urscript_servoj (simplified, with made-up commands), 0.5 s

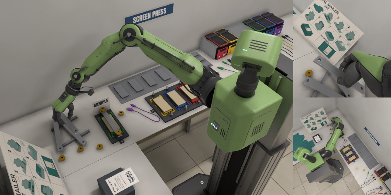R joints -46 124 79 17 115, 568 -495 138, 8 -4 -100, 98 18 7, 18, tips 15 30 124, 24 64 125, 6 64 125, -10 43 56. Torso joints 634. Base. Camera 701 442 1128, -37 -61 -70, -86 52 -1
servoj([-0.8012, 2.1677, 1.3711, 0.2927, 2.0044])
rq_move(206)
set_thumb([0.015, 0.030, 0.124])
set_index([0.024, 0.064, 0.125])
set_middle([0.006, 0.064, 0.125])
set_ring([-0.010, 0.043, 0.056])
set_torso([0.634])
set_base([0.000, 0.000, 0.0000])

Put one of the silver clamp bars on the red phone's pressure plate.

rq_move(245)
set_thumb([0.018, 0.057, 0.113])
set_index([0.022, 0.050, 0.120])
set_middle([0.005, 0.050, 0.119])
set_base([-0.083, 0.000, -0.0002])
